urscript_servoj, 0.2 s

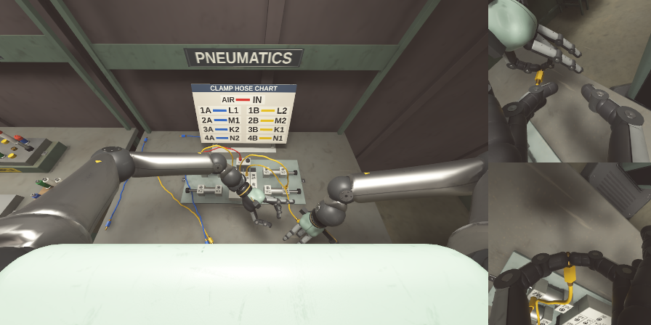R joints 75 56 -125 133 -56 -38 26, 259 -246 111, 2 1 -100, -66 75 0, 0, tips 0 -11 130, 23 89 139, 0 7 131, -23 89 140. L joints 59 24 -101 96 -39 25 93, 278 -112 171, -55 -69 -48, -58 73 -37, 29, tips 0 24 145, 23 -101 131, 0 -22 147, -23 -38 147. Torso joints 925. Base. Head 0 57. Camera 124 -2 818, 54 0 -84, 0 -100 0
servoj([1.3030, 0.9853, -2.1750, 2.3272, -0.9747, -0.6641, 0.4554]) # right
rq_move(255) # right
set_thumb([0.000, -0.011, 0.130]) # right
set_index([0.023, 0.089, 0.139]) # right
set_middle([0.000, 0.007, 0.131]) # right
set_ring([-0.023, 0.089, 0.140]) # right
servoj([1.0352, 0.4184, -1.7632, 1.6732, -0.6873, 0.4328, 1.6284]) # left
rq_move(196) # left
set_thumb([0.000, 0.024, 0.145]) # left
set_index([0.023, -0.101, 0.131]) # left
set_middle([0.000, -0.022, 0.147]) # left
set_ring([-0.023, -0.038, 0.147]) # left
set_torso([0.925])
set_base([0.000, 0.000, 0.0000])
set_head([-0.0003, 0.9988])

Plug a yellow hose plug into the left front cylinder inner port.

servoj([1.2922, 1.0368, -2.1474, 2.3292, -0.9813, -0.6500, 0.3462]) # right
set_thumb([0.000, 0.002, 0.121]) # right
set_index([0.023, 0.087, 0.140]) # right
set_middle([0.000, -0.012, 0.117]) # right
set_ring([-0.023, 0.087, 0.141]) # right
servoj([1.0182, 0.2861, -1.7470, 1.5881, -0.6873, 0.3933, 1.6674]) # left
rq_move(194) # left
set_thumb([0.000, 0.025, 0.145]) # left
set_index([0.023, -0.103, 0.129]) # left
set_middle([0.000, -0.023, 0.147]) # left
set_base([0.000, 0.000, 0.0001])
